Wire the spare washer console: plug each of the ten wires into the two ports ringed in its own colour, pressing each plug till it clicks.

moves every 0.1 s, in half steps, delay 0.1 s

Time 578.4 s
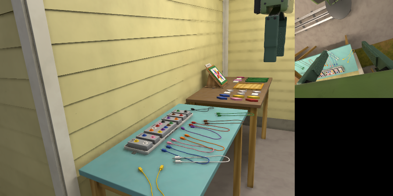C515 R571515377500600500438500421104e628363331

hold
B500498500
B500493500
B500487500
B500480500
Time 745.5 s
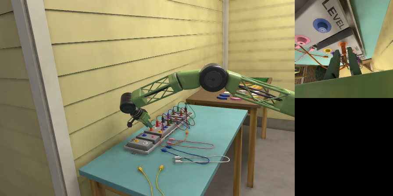C515 R492626559542581542432497573022e574545503

R483430485469496529500
R490444488454494536500
R494456487449496542500
R504462488450500544500
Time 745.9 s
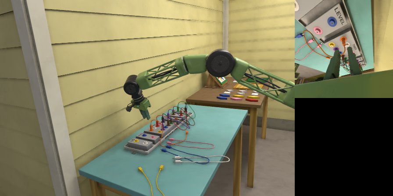C515 R489613555517597517430500571022e585526509

R512468485451504543500
R520474483455508541500
R524482485458512538500
R528486485461516536500
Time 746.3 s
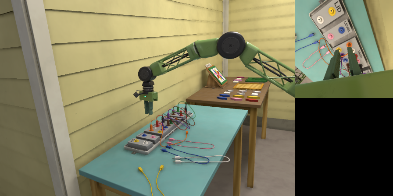C515 R493607551487598484433503574022e601509517

R528492485468520535500
R529496486473524532500
R529498489476528529500
R530500491479532527500
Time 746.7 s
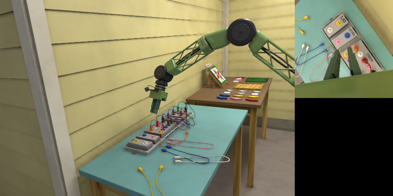C515 R499606548460587470446504584022e615497520

R532500491484536524500
R532500491490540521500
R532500491494542516500
R535502492496544512500
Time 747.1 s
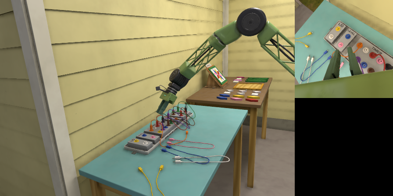C515 R506606546439576478472505596022e625487517

R538504493501544509500
R538504493505542504500
R535502492506540498500
R533504493504536495500
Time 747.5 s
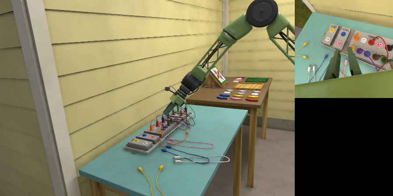C515 R514607545433574501504502600022e631479508

R532504491503530493500
R533506493503522493500
R526504493501514494500
R514502496
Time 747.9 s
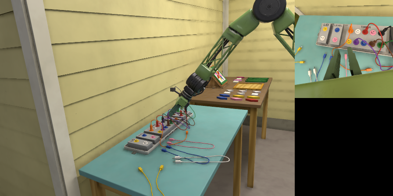C515 R521608543437576513521500598022e634475503

R504502500501502497500
hold
hold
hold
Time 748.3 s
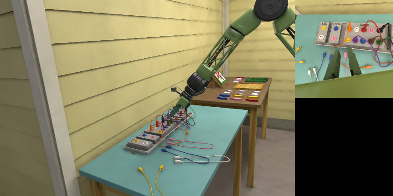C515 R522608543438577514522500598022e634475502

B500502500
B500511500
B500525500
B500539500
B500549500
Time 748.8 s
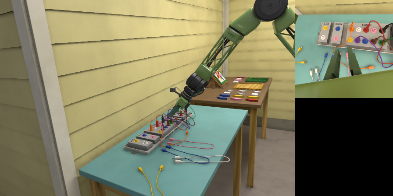C515 R518608537438577514522500598022e628475494

B499553500
B499552500
B500547500
B500538500
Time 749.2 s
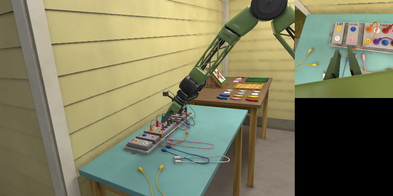C515 R505608518438577514522500598022e616475475

B500525500
B500511500
hold
hold
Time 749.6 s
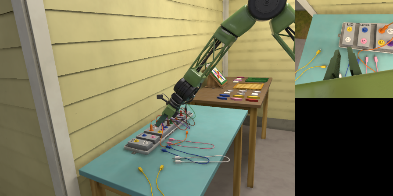C515 R500608510438577514522500597022e612475469

hold
hold
hold
R519502519498500501500
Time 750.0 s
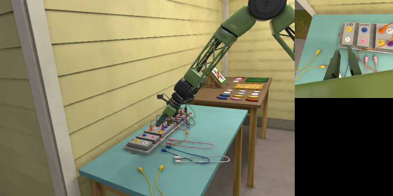C515 R501608510438577514522500598022e613475470

R538504542495502503500
R550506556495502508500
R554508556495500510500
R559508562497502514500
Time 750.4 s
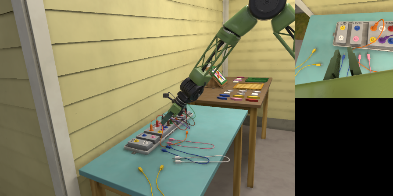C515 R510609521434574512523504597022e618474477

R565508568500504514500
R562518567502506515500
R557542563507506515500
R544568550509506511500
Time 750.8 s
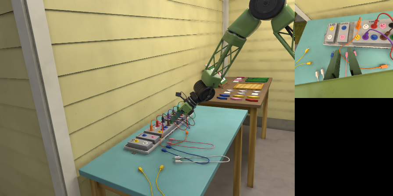C515 R524614535427566516526505596022e622475488

R524580530510504505500
R509578511510502501500
R501568502
R500548500501500497500
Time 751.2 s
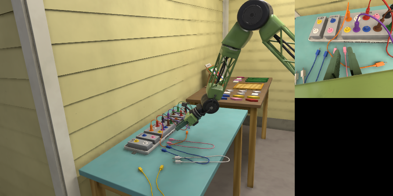C515 R527630539426563522528500596022e613485497

R502524499
hold
hold
hold
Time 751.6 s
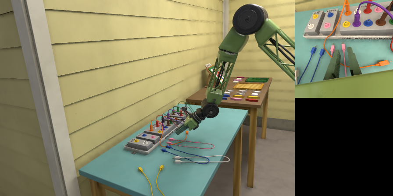C515 R528633539426564521528500596022e612487498

hold
R479512501500504500500
R462526503501508502500
R458538505500508500500
R468536506500508500500
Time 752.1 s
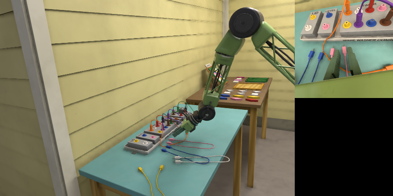C515 R521638540427564524532500595022e605492498

R477534505
R488528503
R497512502
hold
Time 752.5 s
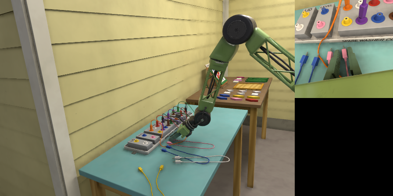C515 R518644541428564526534500594022e601497499

hold
R500500500499500498478
hold
hold
hold
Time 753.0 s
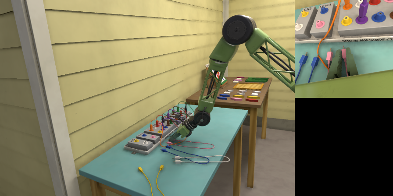C515 R518644540428565526534500594012e601496499

hold
hold
hold
hold
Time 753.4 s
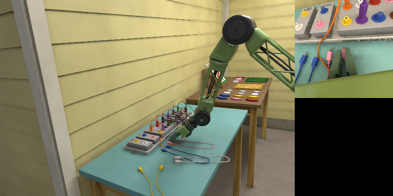C515 R518644540428565526534500594011e601496499

R500472500501500502500
R500444500504498500500
R502434499509496487500
R500444500510494475500
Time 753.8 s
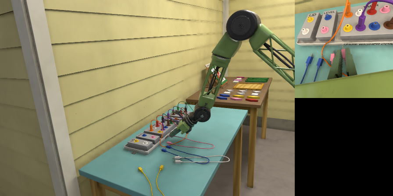C515 R518635541430566527532496595011e606490495

R502450499510492467500
R504454500510492463500
R504458500509492461500
R502458499507492462500
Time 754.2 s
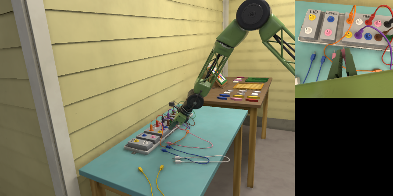C515 R519624540448580528523482596011e612481486

R500458500507492462500
R498458501505492463500
R492458498505492463500
R485460495505492463500
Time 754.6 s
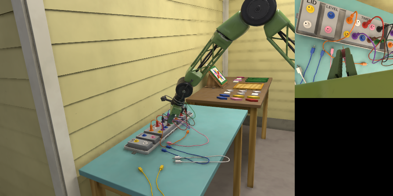C515 R518615540470591529510473596011e612479481

R478468495502492463500
R473472496500492462500
R468482494500492462500
R464486492500494462500
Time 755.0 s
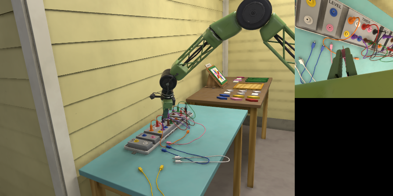C515 R512609539494596528496471596011e603485479

R461490491498494463500
R461494494495494463500
R462500493495496463500
R462508493495498465500
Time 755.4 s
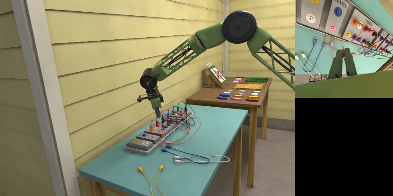C515 R504607537520595525485477596011e588499480

R467514493493498467500
R472522494492498465500
R480534494490500461500
R488544496488502463500
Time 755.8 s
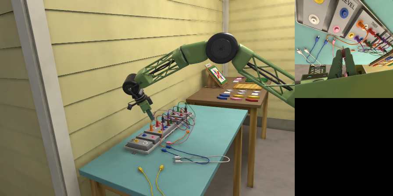C515 R497611536544588520479489597011e572519482

R494558499490502469500
R499566498491502475500
R502562499495502484500
R503550501497500492500
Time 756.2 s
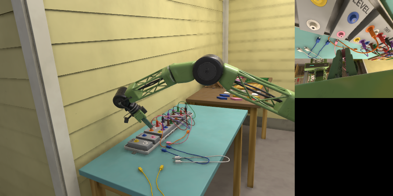C515 R497624535560579513479499598011e561538486

R503526501
hold
hold
hold
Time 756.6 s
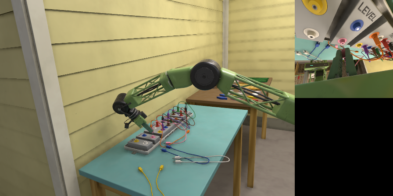C515 R497627535561579513479500598011e560540487

hold
hold
hold
hold
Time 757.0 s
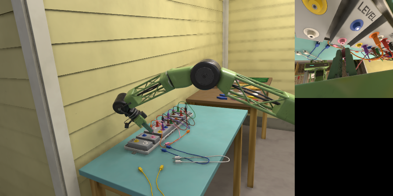C515 R497627535561579513479500598011e560540487

R500502500
R502506499
R502510499
R500514500
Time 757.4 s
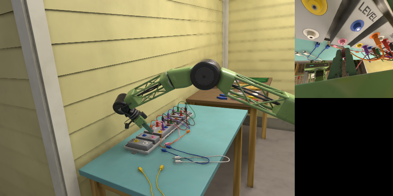C515 R497629535561578513479500598011e560540487

R500516500
R500516500
R502520499
R502524499
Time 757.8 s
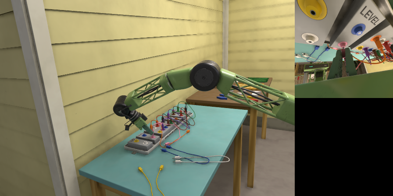C515 R497632535561578513479500598011e559542487

R502524499
R502528499
R502528499
hold
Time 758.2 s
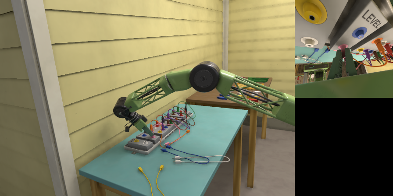C515 R497633535561578513479500598011e559543487

hold
R502512499
R502500499
R502496499
hold
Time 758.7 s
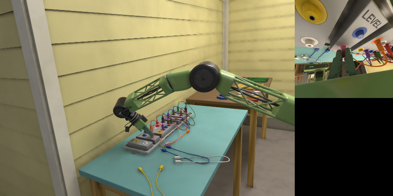C515 R497633535561578513479500598011e559542487

R502496499499502498500
hold
hold
R500500500500500500500
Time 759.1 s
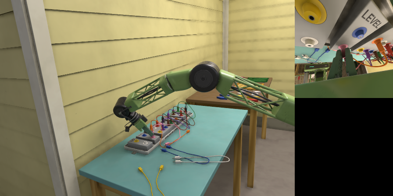C515 R497633535561578513480500598011e559543487

hold
hold
hold
R500500500500500500511
hold
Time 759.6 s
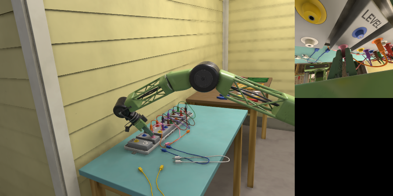C515 R497633535561578513480500598011e559543487

hold
hold
R500498500
R492478498502500503500
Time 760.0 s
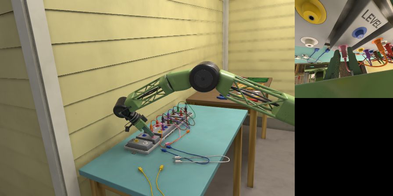C515 R497633535561578513480500598022e559543487

R478452495504498510500
R473430496512488511500
R477424501524476511500
R485434502530464507500
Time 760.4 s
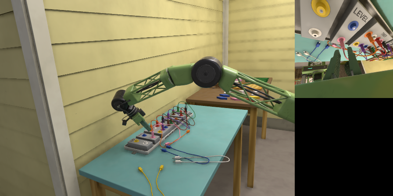C515 R492619535553581525471489595022e562533481

R493448507534456505500
R500464507533452500500
R507466507528452496500
R512476511525454494500
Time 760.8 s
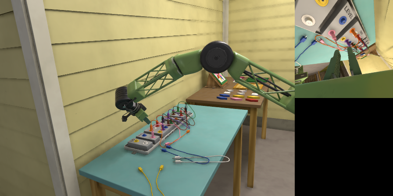C515 R492610536538571559442469575022e568517469

R517482513522454493500
R522486512516454492500
R525490510512454490500
R527496513511452488500
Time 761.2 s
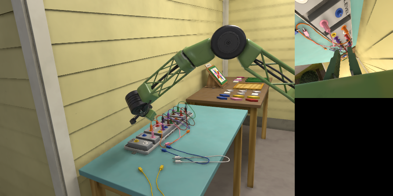C515 R497607539518560578418465546022e577504464

R527498513509450487500
R529502512506446487500
R531504511503444486500
R534504512499442484500
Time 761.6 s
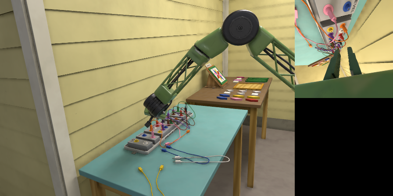C515 R503607542491555583404473507022e589492465

R535504514496440483500
R537506514494440483500
R539506513491442482500
R539506513490442480500
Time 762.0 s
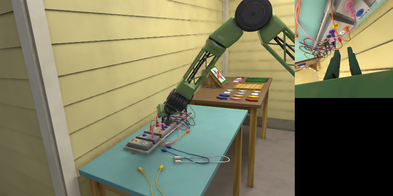C515 R511608545463561570408485465022e604482471

R541504512490444480500
R542506514491444478500
R541506512492446477500
R530504510495462482500
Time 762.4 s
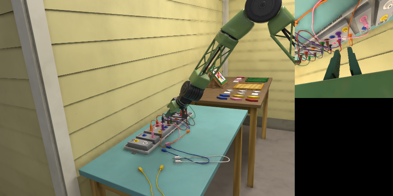C515 R520610547450573547429496430022e617475480

R516502506498482489500
R507502503498492494500
R505502504500492496500
R504500502500492496500
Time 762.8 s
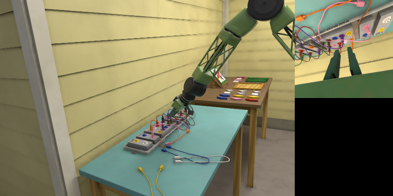C515 R523610548450576541437499423022e620475482

R504500502500494496500
R506500501500494496500
R506500501500492496500
R507500503500492496500
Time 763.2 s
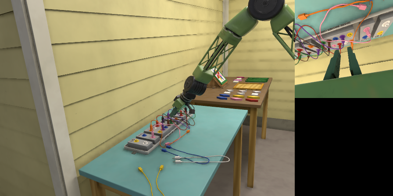C515 R524610548450578538441501419022e621474483

R507502503500494496500
R506502501500494496500
R503500501498492497500
R504500502498492497500
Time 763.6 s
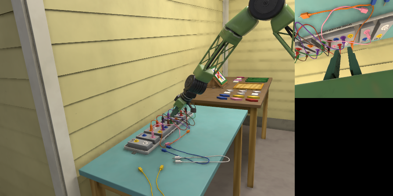C515 R525610548450580534446502416022e622474484

R507502503500494496500
R514504503501486490500
R530504510501470476500
R543504515502458463500
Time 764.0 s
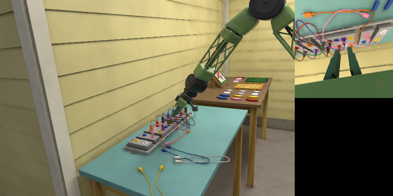C515 R528611549452583529455505411022e623474486

R557508518506446449500
R565510525510440441500
R562512527514444439500
R550514523514454444500
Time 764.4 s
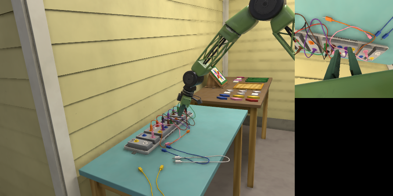C515 R539612553475595520495519402022e624475489

R538518516514458444500
R533522515514460444500
R526528512516462443500
R520530509520464442500
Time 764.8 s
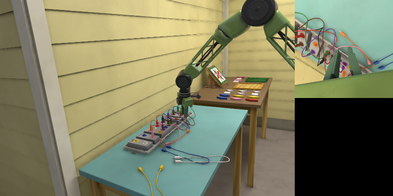C515 R547617556509596527534523409022e614481490

R513530506522464441500
R506530506522464441500
R503530505525466442500
R501532502524470444500
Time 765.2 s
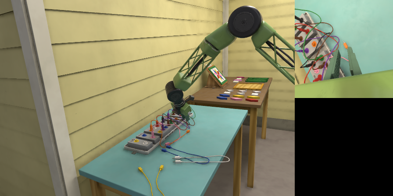C515 R549623558538579548565515425022e598493488

R500532500521474451500
R498534501516480462500
R500536500510486475500
R499534498506492484500
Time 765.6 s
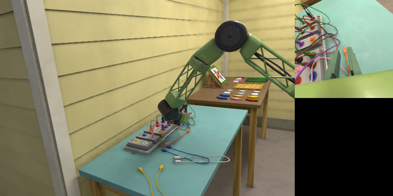C515 R549630559549560563578502438022e585504486

R502520499502498492500
hold
hold
hold
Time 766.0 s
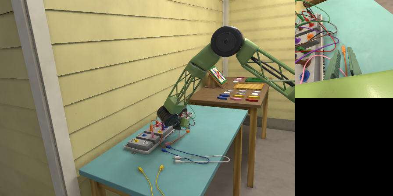C515 R549633559551557564579500438022e583507487

hold
hold
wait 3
R508514516501500502500
R516528533
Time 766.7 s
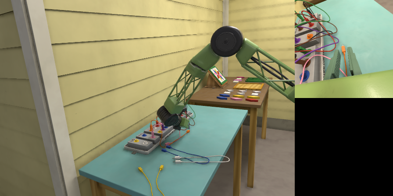C515 R550634560551557565579500438022e583508487

R516538537501498502500
R514538529
R510532520500500500500
R506526510
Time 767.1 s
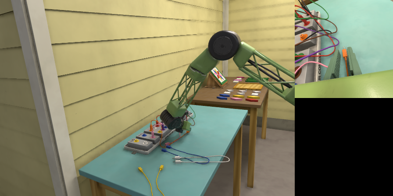C515 R553642566550557565579501439022e582512493

R504514502
R501504502499500498500
hold
R500502500500500500478
